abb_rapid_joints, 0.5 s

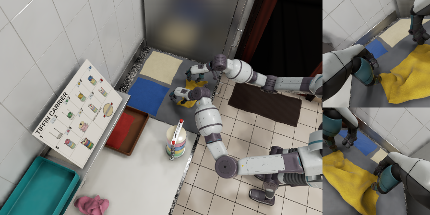R joints 60 23 -18 98 23 -78 13, 852 -210 49, 13 1 -99, 98 14 13, 30, tips 21 33 153, 30 83 155, 6 84 154. L joints 86 22 -64 87 26 -72 52, 885 -14 43, 14 0 -99, -99 10 -14, 32, tips 21 -32 153, 30 -84 154, 6 -85 155. Torso joints 445. Base. Camera 624 895 1519, 20 -47 -86, -92 -40 0
T_ROB_R: MoveAbsJ [59.7,22.6,-18.1,97.8,22.7,-78.0,12.6], vmax, fine, tool0;
T_ROB_R: g_MoveTo 29.6;
T_ROB_R: Set_thumb [21.3,33.5,153.1];
T_ROB_R: Set_index [29.8,83.3,154.7];
T_ROB_R: Set_middle [5.6,83.6,154.3];
T_ROB_L: MoveAbsJ [86.2,22.3,-64.4,87.0,25.8,-71.5,52.4], vmax, fine, tool0;
T_ROB_L: g_MoveTo 31.8;
T_ROB_L: Set_thumb [21.3,-31.9,153.2];
T_ROB_L: Set_index [29.9,-83.6,154.1];
T_ROB_L: Set_middle [5.8,-84.6,154.7];
Set_torso [445.4];
Set_base [0.0,0.0,0.0];

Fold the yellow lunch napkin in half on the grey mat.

T_ROB_R: MoveAbsJ [64.4,21.5,-18.9,90.1,26.0,-81.9,10.4], vmax, fine, tool0;
T_ROB_R: g_MoveTo 31.0;
T_ROB_R: Set_thumb [21.3,32.3,153.3];
T_ROB_R: Set_index [29.7,83.8,154.8];
T_ROB_R: Set_middle [5.6,84.0,154.4];
T_ROB_L: MoveAbsJ [86.2,22.3,-63.8,88.3,31.7,-76.1,50.2], vmax, fine, tool0;
T_ROB_L: g_MoveTo 32.5;
T_ROB_L: Set_thumb [21.3,-31.2,154.0];
T_ROB_L: Set_index [29.9,-83.8,154.1];
T_ROB_L: Set_middle [5.8,-84.5,154.8];
Set_base [0.0,0.1,0.0];
